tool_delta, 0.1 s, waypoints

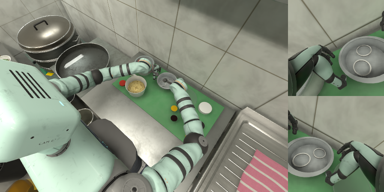R 186 736 496, -21 94 27, 72 -4 69, 39, tips 13 4 97, 12 75 98, 5 37 62. L 78 746 587, 23 97 -11, -45 0 -89, 39, tips 13 -4 97, 12 -75 98, 5 -37 62. Base. Camera 803, -2 87 49, 100 3 0

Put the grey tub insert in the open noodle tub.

R497515502507497485500t499500500i500500500m500500500 L500500500500501500501t499501501i500500500m500499500 B501500501
